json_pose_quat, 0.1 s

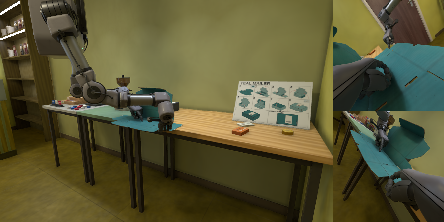R 478 -209 768, 6 19 -98, 27 94 20, 0, tips 33 78 95, 26 110 121, 5 40 64, -11 38 59, -27 36 54. L 388 130 775, 13 -19 -97, -53 82 -23, 0, tips 33 -78 95, 26 -110 121, 5 -41 64, -11 -37 59, -27 -36 54. Base. Camera 212 -1091 1110, 30 93 -21, 95 -32 -2
{"right": {"position": [0.478, -0.209, 0.768], "rotation": [0.014, 0.139, 0.985, 0.098], "gripper": 0.000, "thumb": [0.033, 0.078, 0.095], "index": [0.026, 0.110, 0.121], "middle": [0.005, 0.040, 0.064], "ring": [-0.011, 0.038, 0.059], "little": [-0.027, 0.036, 0.054]}, "left": {"position": [0.388, 0.130, 0.775], "rotation": [0.035, -0.283, 0.952, -0.111], "gripper": 0.000, "thumb": [0.033, -0.078, 0.095], "index": [0.026, -0.110, 0.121], "middle": [0.005, -0.041, 0.064], "ring": [-0.011, -0.037, 0.059], "little": [-0.027, -0.036, 0.054]}, "base": [0.000, 0.000, 0.000]}

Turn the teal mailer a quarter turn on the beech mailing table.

{"right": {"position": [0.476, -0.213, 0.768], "rotation": [0.014, 0.140, 0.985, 0.098], "index": [0.027, 0.109, 0.121], "little": [-0.027, 0.036, 0.055]}, "left": {"position": [0.384, 0.131, 0.773], "rotation": [0.031, -0.281, 0.954, -0.099], "index": [0.026, -0.099, 0.125], "middle": [0.005, -0.040, 0.064], "little": [-0.027, -0.036, 0.055]}}
